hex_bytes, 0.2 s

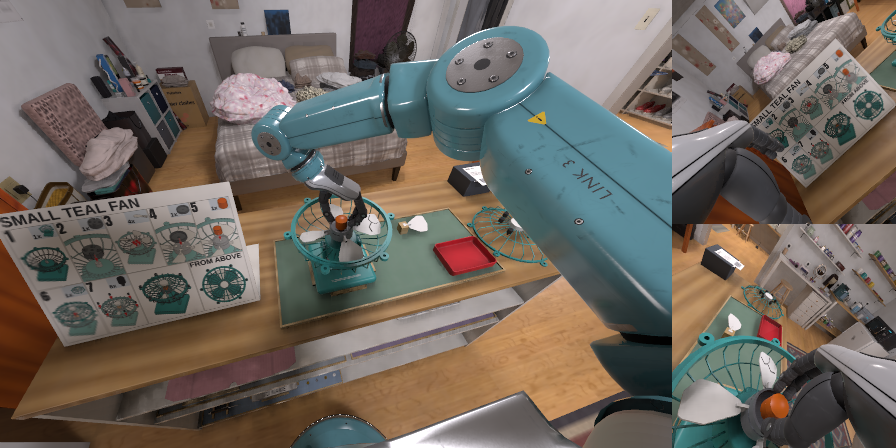R 12 356 364, 0 100 0, 99 0 -16, 32, tips 15 23 124, 24 70 126, 7 71 125. L -467 231 25, 0 100 0, 25 0 -97, 96, tips 15 12 123, 21 -106 124, 4 -106 125. Base. Head -14 46. Camera 548, 0 72 70, 100 0 0

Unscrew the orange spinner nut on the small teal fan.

7FB7FB7F57FF803872A9C800800800800800800800800800800800800800800800000800800800800800800800800800800800800800800
